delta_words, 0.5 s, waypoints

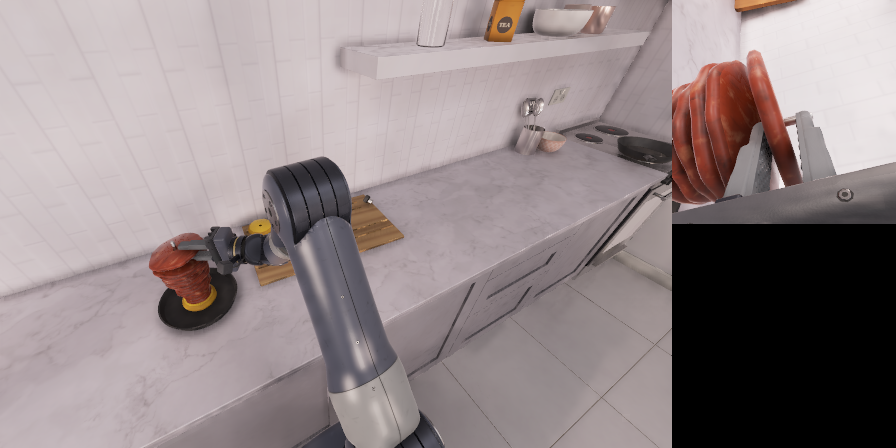R -365 484 488, -100 7 6, -7 -100 1, 22. Base. Camera 701, 0 63 77, 100 0 0

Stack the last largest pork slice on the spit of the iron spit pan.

R right 60 tipaway 0 open 40 B500501500
